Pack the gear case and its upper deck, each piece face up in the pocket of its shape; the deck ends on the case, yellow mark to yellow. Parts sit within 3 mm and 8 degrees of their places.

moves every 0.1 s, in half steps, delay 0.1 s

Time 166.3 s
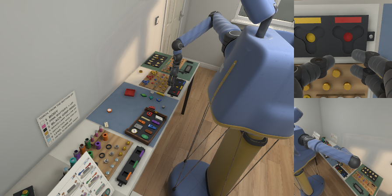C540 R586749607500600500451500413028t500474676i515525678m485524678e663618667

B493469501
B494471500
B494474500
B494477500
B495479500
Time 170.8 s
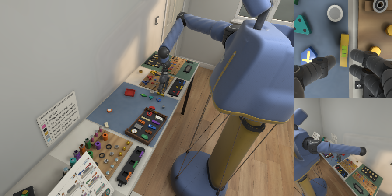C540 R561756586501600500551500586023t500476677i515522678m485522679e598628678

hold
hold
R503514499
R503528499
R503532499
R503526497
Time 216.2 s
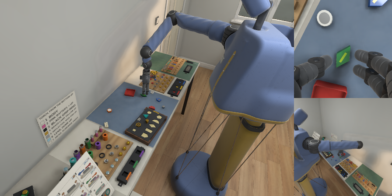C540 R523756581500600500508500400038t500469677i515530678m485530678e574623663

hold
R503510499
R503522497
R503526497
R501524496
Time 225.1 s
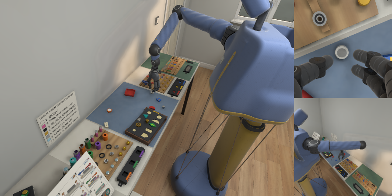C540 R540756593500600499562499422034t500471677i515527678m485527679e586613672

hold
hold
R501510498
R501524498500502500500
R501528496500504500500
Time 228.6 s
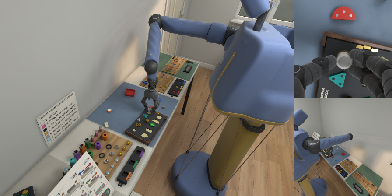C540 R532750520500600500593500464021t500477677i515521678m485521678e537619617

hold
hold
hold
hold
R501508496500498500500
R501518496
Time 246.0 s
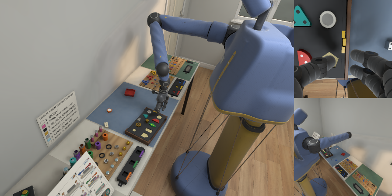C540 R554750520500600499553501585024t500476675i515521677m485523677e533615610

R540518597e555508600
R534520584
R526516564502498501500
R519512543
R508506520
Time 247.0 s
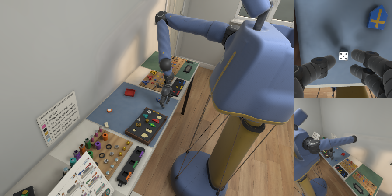C540 R563757544500600500552500585026t500475676i515524678m485524678e549619638

R503526499500502500500
R503522497
R501518496
R501516496500500500500t500504500i500496500m500495500e503510499
R501512498i500495500m500494500
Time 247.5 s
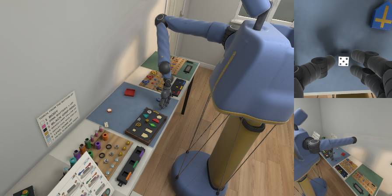C540 R563763544500600500553500585025t500476676i515523678m485523678e549624637

R503506499t500505500i500495500
R503502499t500504500i500495500m500494500
Rt500504500i500495500m500494500
Rt500501500i500499500m500499500
Rt500503498i500497498m500497498
R501500496t500505498i500497498m500497498
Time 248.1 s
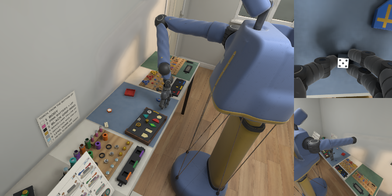C540 R563765544500600500553500585016t500480677i515518679m485518679e549625637

Rt500506498i500495498m500495498
R501496498
R498482493
R492466482
R471456458
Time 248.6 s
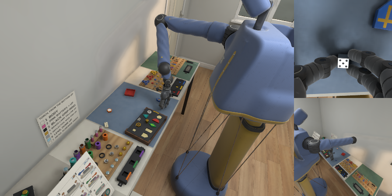C540 R562763543500600499553500585015t500481676i515518678m485517678e549624636

R451454434
R438452416e454460426
R432452410500498500500
R430460405
R428468404500498500500
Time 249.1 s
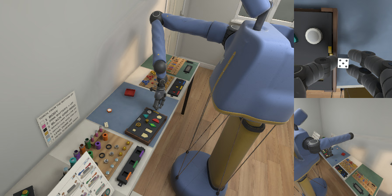C540 R547751524500600500553500585014t500481676i515518678m485517678e538615620

R428474404e463484413
R426474404499498502500e468484416
R427474402499498502500e472490418
R428480404e475492417
R428494404499498502500
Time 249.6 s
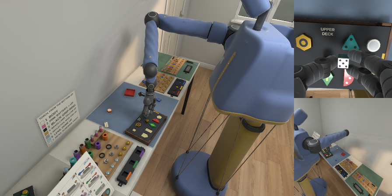C540 R526744499501600500551500586014t500481676i515518678m485517678e528610597

R428510404
R432520410
R441524422
R457520442
R473514463
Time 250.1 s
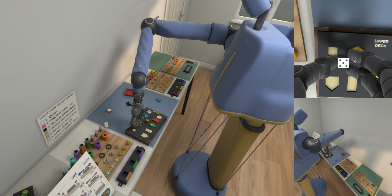C540 R508749476501600500551499586014t500481676i515518678m485517678e522614573

R487506483
hold
hold
hold
R503506497500504500500
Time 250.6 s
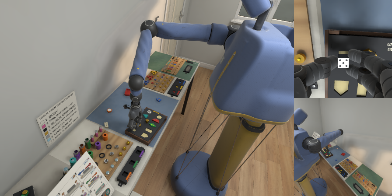C540 R505750473500600500551500586014t500481676i515518678m485517678e522616568

R504514495500508500500
R503516497500508500500
R503512499500506500500
R503508499
R503504499
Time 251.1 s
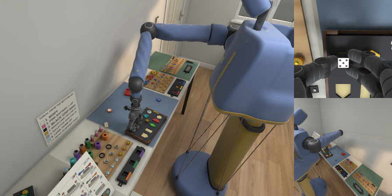C540 R505754473500600500555500583014t500481676i515518678m485517678e522619568

R503506497
R501510496t500504499i500497499m500497499
Rt500501500i500499500m500499500
Rt500499500i500501500m500501500
Rt500498500i500502500m500502500
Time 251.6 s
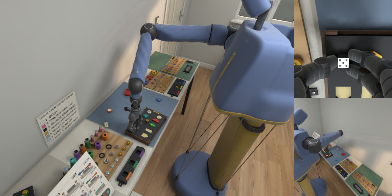C540 R505756472500600500555500583015t500480677i515518678m485517678e522620567

Rt500496500i500504500m500504500
Rt500496500i500504500m500505500
Rt500496500i500504500
Rt500497500i500503500m500504500
hold
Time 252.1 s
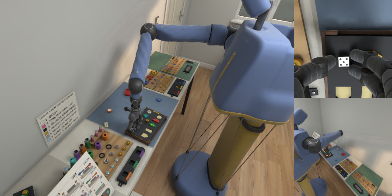C540 R505756472500600500555500583025t500475677i515523678m485522678e522620567

Rt500498500i500502500
Rm500502500
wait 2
R503480499t500497499i500504500m500505500
R497462501500502500500
R468458508500508500500t500499500i500502500m500503500e498474506
R437470516500516500500m500500501e500480506
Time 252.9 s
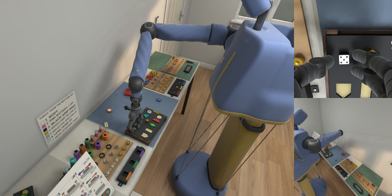C540 R505752473500600499556500583033t500472676i515527678m485527678e522618568

R416486521500530500500i500499500m500499500
R407500524500542500500
R408508527502548501500
R410508525502550501500
R409510523499550502500
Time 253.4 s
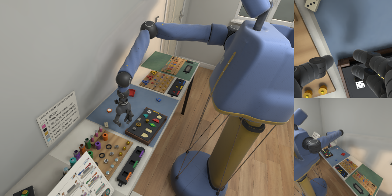C540 R483750479501600500578500563032t500472676i515527678m485527678e522618569

R409514523499546502500
R414518522501538503500
R421520519501528503500
R437514516501516503500
R460510511
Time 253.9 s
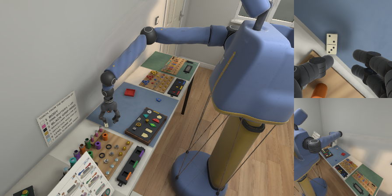C540 R458755486501600500596499527032t500472676i515527678m485527678e522627562

R482504504
R496500501
hold
hold
R501512498499498502500
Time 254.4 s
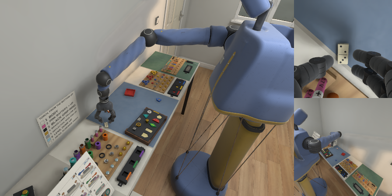C540 R454756488501600500596499527032t500472676i515527678m485527678e522627561

R501524498499496502500
R503528499500496500500
R503524497
R503522497500498500500
R503518499t500504500i500496500m500496500
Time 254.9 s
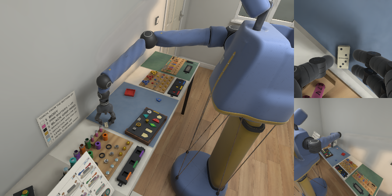C540 R454762488500600500596500529032t500472676i515527678m485527678e522631560

R503512499m500495500
R501508498t500505500i500495500
Rt500504500i500495500m500495500
R503500497t500504500i500496500m500495500
Rt500501500i500495500m500495500
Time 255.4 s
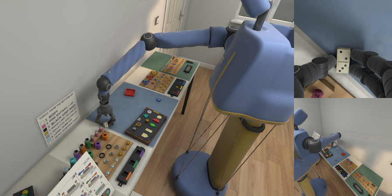C540 R453765488500600499596500530023t500477676i515522678m485522678e523633559

Rt500502500i500499500m500499500
Rt500505498i500498499m500498499
hold
R503498499t500507498i500496499m500496499
R511484498t500506499
R525468494500498500500e498478512
R557458489500492500500e498464529
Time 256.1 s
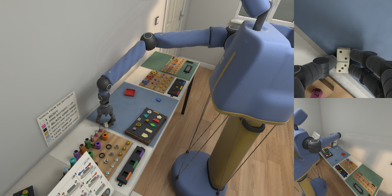C540 R454765488500600500596500530020t500478676i515521678m485521678e523633560

R589458483500482500500e500466542
R609462481500472500500
R613460481501466498500
R614464479501462498500
R612466478501458498500
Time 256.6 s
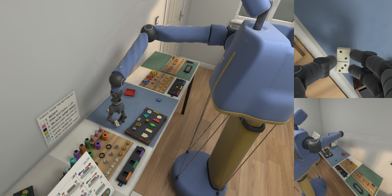C540 R480753483499600500587501550020t500478677i515521678m485521678e523621573

R614470477501456498500
R614474477501456498500
R616486478501458496500e498484493
R618500478501462496500e497492484
R614506479501472498500
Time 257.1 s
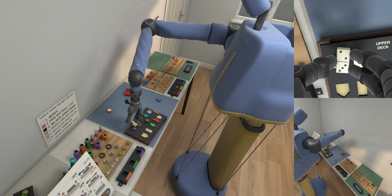C540 R507747478499600500564501577020t500478677i515521678m485521678e523615574

R605508480501480498500
R582512485
R555514490501496498500
R527510495
hold
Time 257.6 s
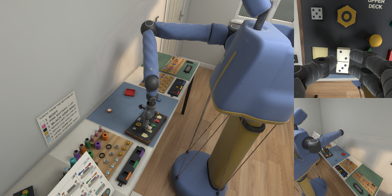C540 R531751474500600500550500587020t500478677i515521678m485521678e522618570

hold
hold
R501506496
R502514494
R501516496
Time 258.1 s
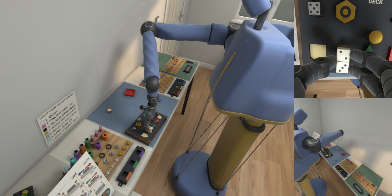C540 R531751474500600500550500586020t500478677i515521678m485521678e522619570

R499512497
R501508498
R503506497
R503506497
R503506499t500504499i500497499m500497499
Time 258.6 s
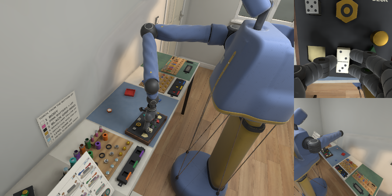C540 R531755473500600500550500586020t500478677i515521678m485521678e522621569

Rt500501500i500499500m500499500
Rt500499500i500501500m500501500
Rt500498500i500502500m500502500
Rt500496500i500504500m500504500
Rt500495500i500505500m500505500
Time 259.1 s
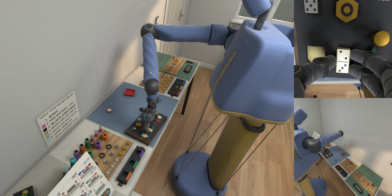C540 R531756473500600500550500586023t500477677i515522678m485522678e522622569

Rt500494500i500506500m500506500
Rt500495500i500505500m500505500
Rt500496500i500504500m500504500
hold
hold
Rt500502499i500499500m500499500
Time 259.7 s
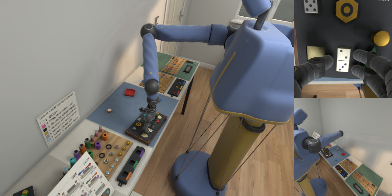C540 R531756473500600500550500586035t500470677i515528678m485528678e522622569

Rt500505498i500496499m500496499
Rt500506498
R501500496t500504499
Rt500502500i500498500
Rt500497502i500502501m500502501
R501486498t500489502i500509501m500509501
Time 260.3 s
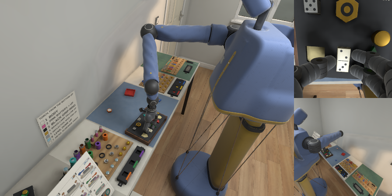C540 R531756473500600500550500586026t500476675i515524677m485524677e522622569

R501466498i500511501
R484450509i500508500
R456444529i500503500e502452537
R426456548500496500500e506454553
R406480560500492500500e509472558
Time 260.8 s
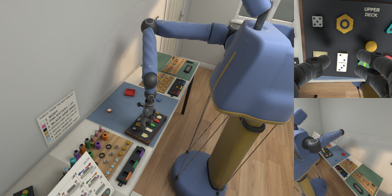C540 R522745479500600500549500587046t500465677i515534678m485533678e523612576

R397500567500488500500e510488555
R395508569500486500500e510494544
R396512567500486500500e508494537
R396510565501486503500e506496530
R398510566501486503500e505502521
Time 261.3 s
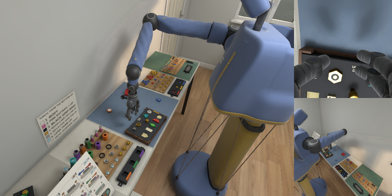C540 R497747496501600500539500592046t500465677i515534678m485533678e525609586

R397514567501486503500e504508518
R397516567499486502500e502504511
R397516567499488502500e500506500
R403520563501490503500e498518495
R409520559501494503500
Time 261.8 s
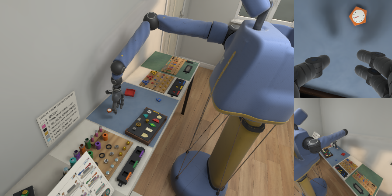C540 R469752515501600499528500596046t500465677i515534678m485533678e526609590

R426518548
R444510533
R470506519
hold
hold
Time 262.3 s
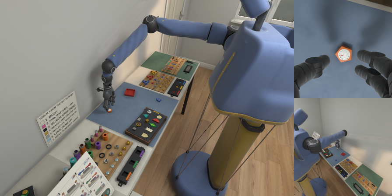C540 R453756526501600499526500597046t500465677i515534678m485533678e525614588

R503498497
hold
R501506498500498500500
R501518498
R501526496
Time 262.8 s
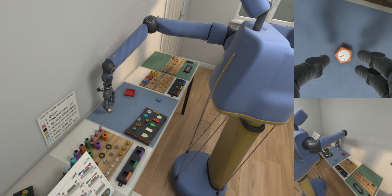C540 R453757526500600499525500597046t500465677i515534678m485533678e525614588

R503526497
R503522497
R501520496
R501516496t500506500i500495500m500495500
R503510499
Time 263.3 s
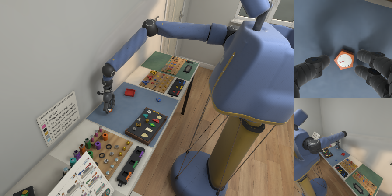C540 R453765525500600499525500597044t500466677i515533678m485533678e525620585

R503504499t500506500i500495500m500495500
R503502499t500506500i500495500m500495500
Rt500502500i500495500m500495500
Rt500502499i500499500m500499500
Rt500505498i500498499m500498499
Rt500506498i500498499m500497499
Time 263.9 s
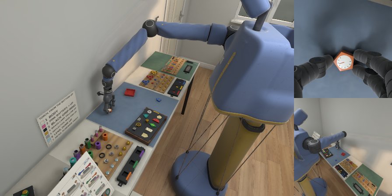C540 R454765526500600499525500597035t500471677i515528678m485528678e525620585

Rt500506498i500497499
R505494498
R514480496
R536468494500498500500
R569464486500494500500
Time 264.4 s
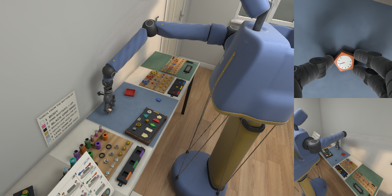C540 R454764525500600500525500597034t500472676i515528678m485529678e525619586

R593466482500488500500
R607466481500482500500
R611468480501476498500e510464531
R611470480501474498500e508462520
R611474480501472498500
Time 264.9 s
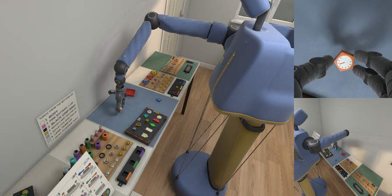C540 R478755521499600500512500599034t500472676i515528678m485529678e528609598

R612478478501470498500
R612482478501468498500
R611484480501468496500
R611488480501470496500
R614492479501470498500e500492500
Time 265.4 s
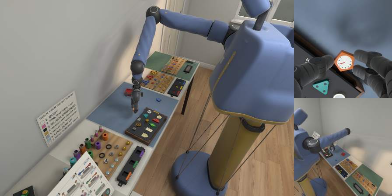C540 R508750516499600500484500599034t500472676i515528678m485529678e530602602

R616496478499472497500e498496493
R616498478501476498500e495504485
R611502480501482498500e492508480
R602506481501488498500
R584506483501494498500
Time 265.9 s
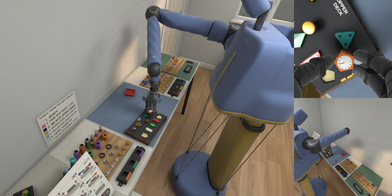C540 R540749510499600500461500592034t500472676i515528678m485529678e528601596

R562506488
R537502492
R517500495
hold
hold
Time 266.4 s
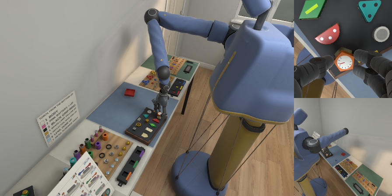C540 R552751508500600500459500591034t500472676i515528678m485529678e527604593

R501510496
R501520496
R501520496
R501512496
R503508499
